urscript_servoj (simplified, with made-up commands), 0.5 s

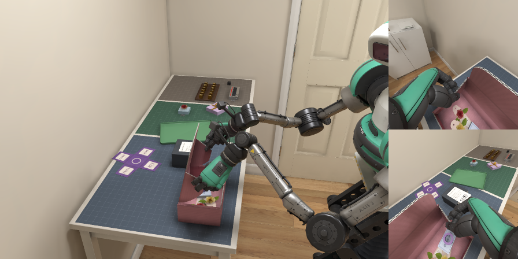R joints 41 17 -40 97 2 -94 119, 593 -97 183, 50 39 -78, 38 -90 -21, 0, tips 20 37 125, 24 55 126, 7 50 125, -10 43 56, -22 42 51. L joints 41 17 -40 97 0 -96 119, 592 106 181, 50 -35 -79, -35 -92 19, 0, tips 17 -38 124, 23 -55 126, 5 -51 124, -10 -43 56, -22 -41 51. Torso joints 352. Base. Camera 419 933 888, 18 -84 -51, -98 -20 -2
right: servoj([0.7104, 0.2907, -0.6938, 1.6912, 0.0303, -1.6373, 2.0692])
right: rq_move(254)
right: set_thumb([0.020, 0.037, 0.125])
right: set_index([0.024, 0.055, 0.126])
right: set_middle([0.007, 0.050, 0.125])
right: set_ring([-0.010, 0.043, 0.056])
right: set_little([-0.022, 0.042, 0.051])
left: servoj([0.7132, 0.2884, -0.6966, 1.6852, 0.0080, -1.6717, 2.0856])
left: rq_move(255)
left: set_thumb([0.017, -0.038, 0.124])
left: set_index([0.023, -0.055, 0.126])
left: set_middle([0.005, -0.051, 0.124])
left: set_ring([-0.010, -0.043, 0.056])
left: set_little([-0.022, -0.041, 0.051])
set_torso([0.352])
set_base([0.000, 0.000, 0.0000])

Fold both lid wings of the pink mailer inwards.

right: servoj([0.4452, 0.4458, -0.8117, 1.8733, -0.3116, -1.3261, 2.3701])
right: set_thumb([0.010, 0.056, 0.116])
right: set_index([0.022, 0.047, 0.123])
right: set_middle([0.006, 0.045, 0.122])
right: set_ring([-0.010, 0.044, 0.055])
left: servoj([0.4384, 0.4329, -0.8087, 1.8668, -0.3323, -1.3641, 2.3714])
left: set_thumb([0.013, -0.056, 0.117])
left: set_index([0.021, -0.045, 0.122])
left: set_middle([0.006, -0.047, 0.122])
